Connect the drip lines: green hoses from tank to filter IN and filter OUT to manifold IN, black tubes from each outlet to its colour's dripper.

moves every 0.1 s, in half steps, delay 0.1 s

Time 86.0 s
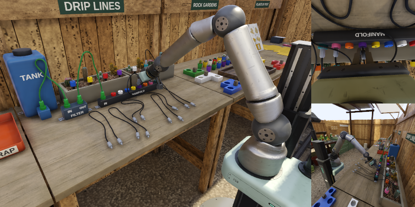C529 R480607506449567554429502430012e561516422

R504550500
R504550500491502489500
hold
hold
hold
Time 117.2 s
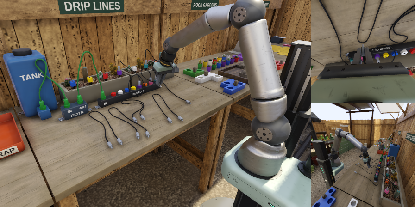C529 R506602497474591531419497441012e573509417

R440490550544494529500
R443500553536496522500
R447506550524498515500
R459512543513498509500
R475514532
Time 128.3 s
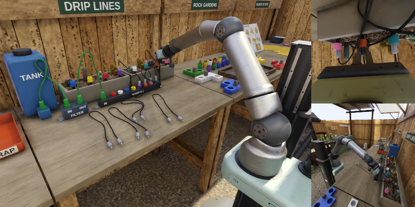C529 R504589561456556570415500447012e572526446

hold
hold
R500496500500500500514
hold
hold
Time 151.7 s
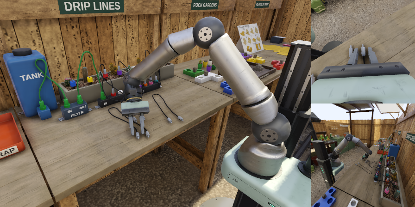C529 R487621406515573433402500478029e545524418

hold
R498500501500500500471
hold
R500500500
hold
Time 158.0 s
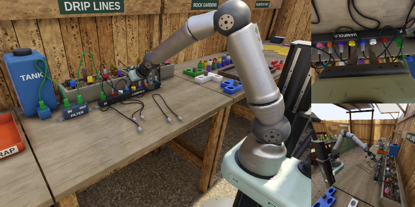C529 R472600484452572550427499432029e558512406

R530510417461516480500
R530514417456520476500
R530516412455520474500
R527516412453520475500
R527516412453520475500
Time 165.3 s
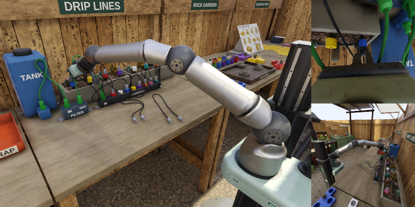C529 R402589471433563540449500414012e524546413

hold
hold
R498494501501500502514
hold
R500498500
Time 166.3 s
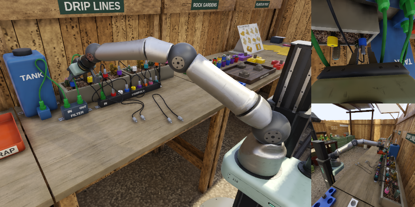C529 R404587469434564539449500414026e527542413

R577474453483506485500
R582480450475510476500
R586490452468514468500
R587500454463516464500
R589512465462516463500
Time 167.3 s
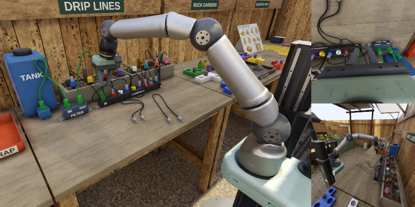C529 R449587450483598504427490432029e542525411

R587554495460516464500
R584554494461516461500
R583554492462516463500
R584552494465514468500
R575546495472510475500
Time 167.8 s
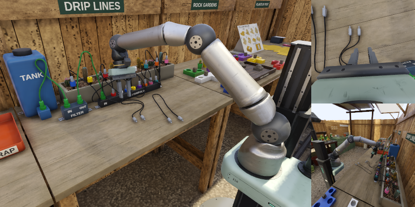C529 R472602448514594469415495447029e541530421

R559538496481508481500
R538524497491504489500
R516512499
hold
R500500500500500500500
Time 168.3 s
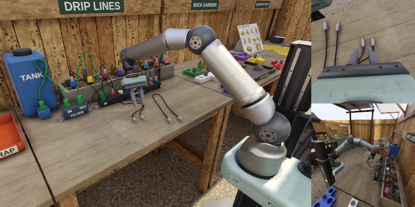C529 R485610447525585454412500453029e542531426

hold
R505506492496500498500
R510518479488500493500
R517530470482500490500
R517536468475500487500
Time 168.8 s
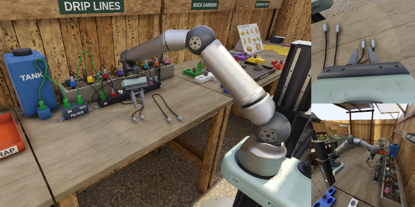C529 R486612444527583451412500453029e541532426

R514538474479500490500
R509538487488500493500
R506528494
hold
hold
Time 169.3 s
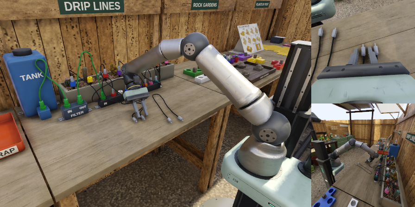C529 R490621439533573440412500453029e538538430

R500500500500500500472
hold
hold
hold
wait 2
R496480505501500502500
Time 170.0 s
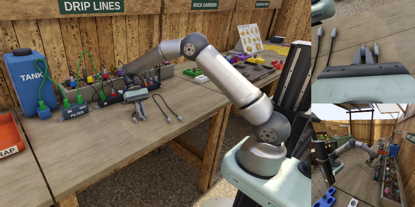C529 R490622439533573440412500453012e538538430

R492460510505500504500
R485456524515496512500
R477462538525494520500
R472470546534492528500
R470474550540490534500e535452473
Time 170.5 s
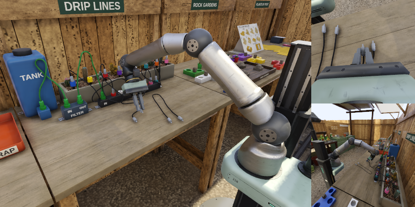C529 R486613444527581448413498451012e541534427

R467478549544488536500e540450470
R468480551545488538500
R468480551545488538500
R469480553547488536500
R468480551547490537500
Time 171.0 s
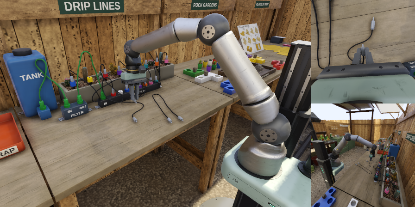C529 R478607458499599487421492439012e551521419

R468478551545490538500
R467480552545488538500
R466484550545488538500
R464488551544490536500
R463492550541490535500
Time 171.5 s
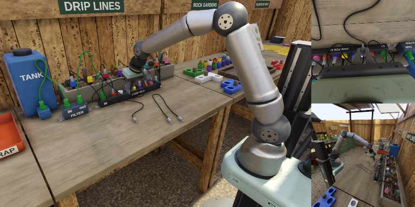C529 R469602472464589527431495428012e559513411

R459500547532492527500
R460506545521496518500
R464512537513498509500
R471512525
R483508514501500502500
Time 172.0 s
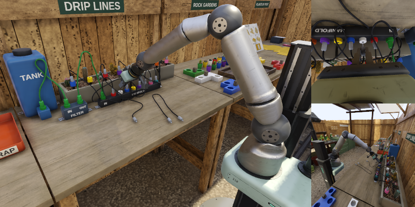C529 R458602484445570545436500423012e554516411

hold
hold
hold
hold
hold
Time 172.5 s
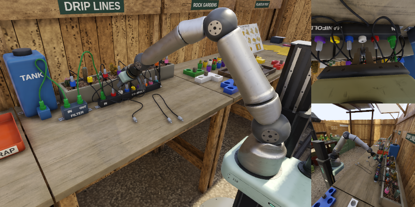C529 R456603486444570546436500423012e552517413

hold
R500504500501500502500
R502510499
R502512499503500501500
R500514500
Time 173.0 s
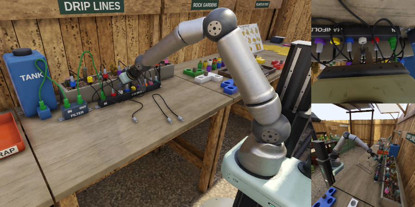C529 R457604486444569546436500423012e552518412

R500526500499500498500
R501538502496500498500
R503548501494500494500
R502552499494500490500
R502550499
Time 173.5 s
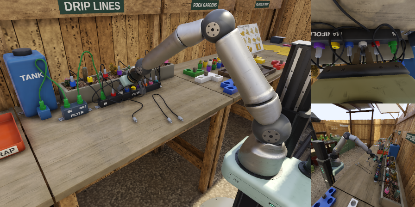C529 R456608486443568546437499423012e551519413

R503546501
hold
hold
R501520502497502495500
R501500502499502498500
R501494502
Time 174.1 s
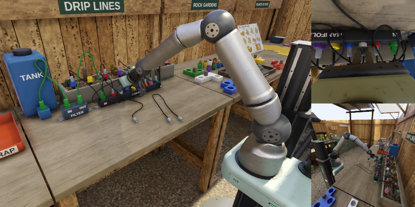C529 R456608486443568546436500423012e550519413

hold
R501494502500500500500
hold
R501494502503500501514
hold
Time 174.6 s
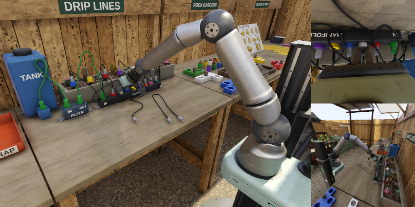C529 R456608486444569546436499423012e551519413

hold
hold
R501500497
R512488490
R523474481497500499500
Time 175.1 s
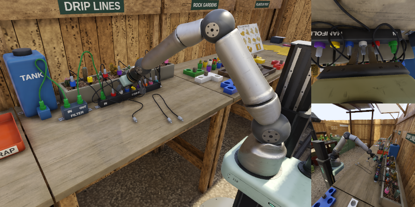C529 R457607486444568547436500423026e551519412

R528468477494502494503
R529474475488504489500
R527482468477508482500
R527490464468510475500
R523502457463512469500
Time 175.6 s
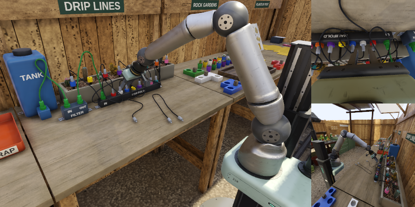C529 R465600478454579539433497426029e558513409

R519510455460512466500
R513514454459512465500e469526529
R514516455458514463500
R513518454456514464500
R513518454457514466500
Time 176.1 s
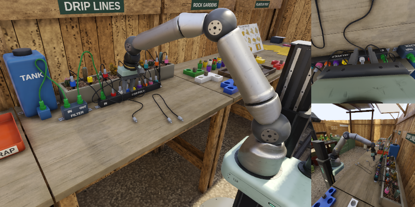C529 R469602466486599508423494437029e552518414

R514518455459514465500
R512518452459512465500
R510518453461512468500
R513516454466510472500
R514516458474508478500
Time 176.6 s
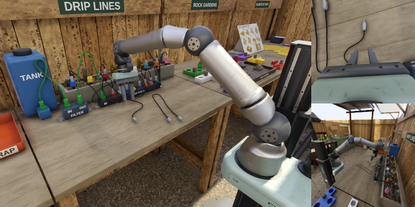C529 R473607453515594470414498449029e540532423

R510514463484506486500
R507508477492502495500
R502504492497500499500
hold
hold
R509508487496500498500
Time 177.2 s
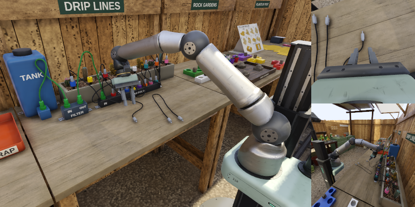C529 R474609446522589460412500452029e537536425

R516518473490502495500
R519524462482502490500
R522528460478504488500
R521534463479504490500
R517534468486502492500
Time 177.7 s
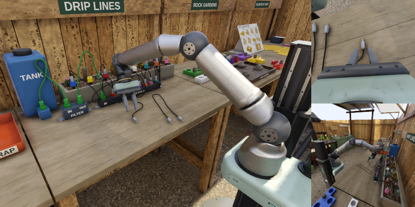C529 R478614439527582449412500453029e537537425

R509532480492500495500
R505526492
R502514499
hold
R500500500500500500471
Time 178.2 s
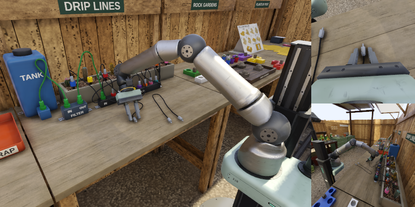C529 R481622434529577443411500454029e535539426

hold
hold
hold
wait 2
R500480504501500502500
R501456513504500502500
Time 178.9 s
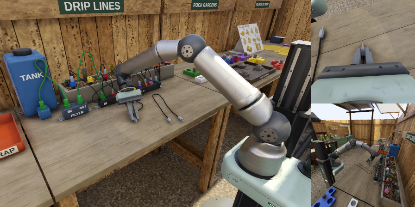C529 R481622434529577443411500454012e535539426

R506440543512498507500
R510436572520496513500
R515438590530496521500
R517444598539494527500
R518446600544494529500
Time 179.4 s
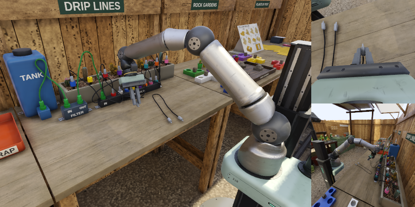C529 R483607449522587456412498452012e542531425

R517446601544494529500
R515446602544494529500
R515448602544494529500e557458485
R516446599544494529500
R517446601545494530500
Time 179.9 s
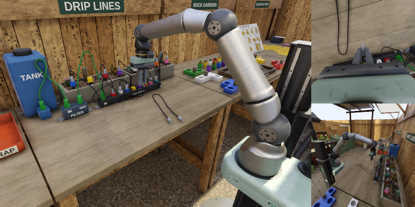C529 R488592476497600496416495445012e557518420

R514446600545492530500
R509450603543492530500
R491460605543494530500
R474474604544494531500
R451492598542494528500
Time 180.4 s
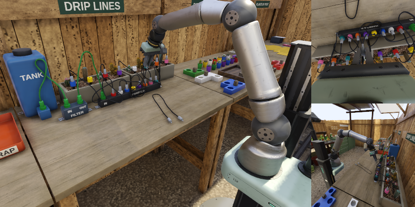C529 R490578505468588535422496438012e568511418

R435510591538496526500
R429526578529496519500
R440532566519498514500
R456530547
R472524527502500503500
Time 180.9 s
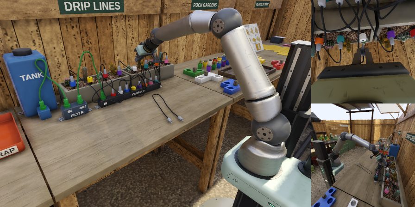C529 R475581528451566557425500434012e561519428

R486514511
hold
hold
hold
hold
R499504498
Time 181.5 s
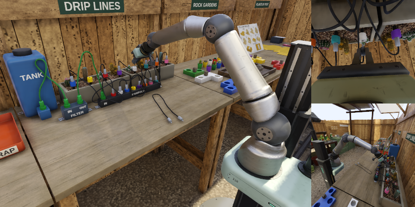C529 R471584532450565557425500434012e558523432

R499510498502500499500
R499514498
R500516500
R503528501499500498500
R502540499496500498500
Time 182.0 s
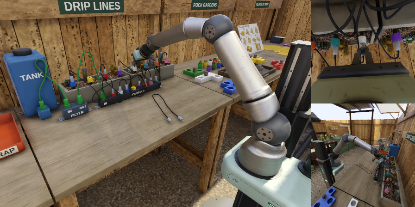C529 R471587532450564558425501434012e557524432

R501550497492500495500
R501556497490500492500
R501550497
hold
hold
R499524498494500494500
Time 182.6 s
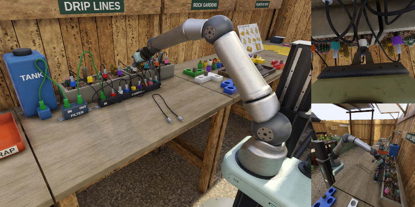C529 R471589532449563558425500434012e556524432

R500500500496500498500
R500496500499500498500
R500494500
hold
hold
